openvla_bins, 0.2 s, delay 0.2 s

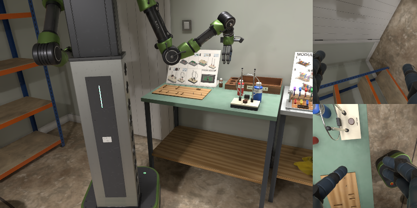R 420 -259 1443, 6 94 33, -48 32 -82, 60, tips 0 -39 146, 12 38 147, -12 38 146. L -473 -203 1662, 6 14 99, 3 99 -14, 126, tips 0 75 145, 12 -74 147, -12 -74 147. Base. Camera 1367, -6 -93 -37

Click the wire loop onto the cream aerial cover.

done
